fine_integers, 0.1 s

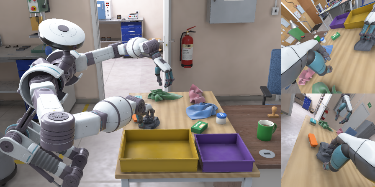R 605 -126 37, 11 23 -97, 42 87 25, 52, tips 21 22 153, 30 94 154, 6 94 154. L 721 159 166, 0 0 -100, -76 64 0, 24, tips 22 -36 153, 30 -80 155, 6 -80 155. Base. Camera 621 -1490 757, -3 93 -37, 100 2 -3
60484,-12611,3740,6894,29837,3869,5175,2085,2221,15340,2996,9424,15446,570,9448,15430,72053,15881,16567,-13238,28482,53,2413,2163,-3593,15307,2957,-8044,15494,569,-8048,15455,0,0,0

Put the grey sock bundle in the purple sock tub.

60484,-12613,3539,6899,29837,3860,5188,2101,2271,15342,2993,9434,15446,573,9451,15426,72048,15879,16570,-13238,28482,52,2443,2175,-3557,15316,2960,-8038,15496,571,-8130,15489,-1,2,1
